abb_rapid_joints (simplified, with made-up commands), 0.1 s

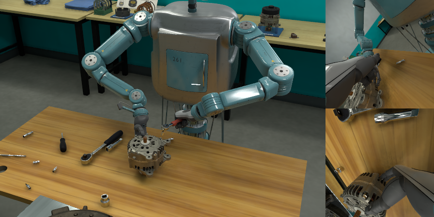R joints 63 37 -96 108 1 -44 -107, 527 -46 93, 83 56 0, 0 1 -100, 81, tips 15 -2 125, 21 95 127, 4 94 126. L joints 77 42 -86 96 115 -52 -73, 449 83 126, 7 -20 -98, 30 94 -17, 0, tips 54 -100 78, 24 -43 56, 5 -41 54. Torso joints 288. Base. Camera 1671 512 958, -81 -33 -48, -38 93 -1
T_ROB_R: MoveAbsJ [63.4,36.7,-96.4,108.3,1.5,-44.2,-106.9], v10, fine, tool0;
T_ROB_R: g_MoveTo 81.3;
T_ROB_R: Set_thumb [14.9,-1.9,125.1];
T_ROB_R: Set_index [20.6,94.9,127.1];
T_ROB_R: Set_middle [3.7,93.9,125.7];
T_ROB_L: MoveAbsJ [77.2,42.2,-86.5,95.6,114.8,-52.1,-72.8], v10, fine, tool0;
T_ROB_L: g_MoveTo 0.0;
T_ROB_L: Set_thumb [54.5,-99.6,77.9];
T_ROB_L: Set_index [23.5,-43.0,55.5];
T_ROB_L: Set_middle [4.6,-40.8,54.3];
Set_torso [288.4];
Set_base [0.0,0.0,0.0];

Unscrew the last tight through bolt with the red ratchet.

T_ROB_R: MoveAbsJ [69.1,40.1,-101.1,105.0,6.9,-29.6,-113.3], v300, fine, tool0;
T_ROB_R: g_MoveTo 66.2;
T_ROB_R: Set_thumb [17.5,52.3,117.2];
T_ROB_R: Set_index [19.9,66.2,128.0];
T_ROB_R: Set_middle [3.9,73.7,123.4];
T_ROB_L: MoveAbsJ [77.3,42.2,-86.4,95.6,114.7,-52.1,-72.8], v10, fine, tool0;
T_ROB_L: Set_thumb [54.3,-99.6,78.0];
T_ROB_L: Set_index [23.5,-47.8,54.9];
T_ROB_L: Set_middle [4.7,-45.7,52.3];
Set_base [0.1,-0.1,0.0];
